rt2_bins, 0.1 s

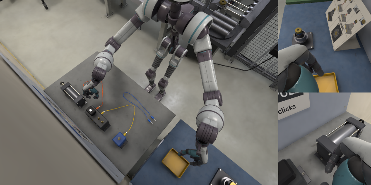R 832 -130 950, 22 42 -88, 48 -83 -28, 12, tips 24 35 133, 26 81 135, 9 55 93. L 746 648 1148, 45 -31 -84, 14 -90 41, 50, tips 21 -10 153, 21 -106 155, 9 -55 93. Base. Camera 997 446 2110, -35 -26 -90, -67 74 5

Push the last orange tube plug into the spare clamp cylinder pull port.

0 127 123 130 126 126 142 230 128 128 128 128 128 128 128 128 128 128 128 128 128 128 128 148 128 128 128 128 128 128 128 128 128 128 128 128
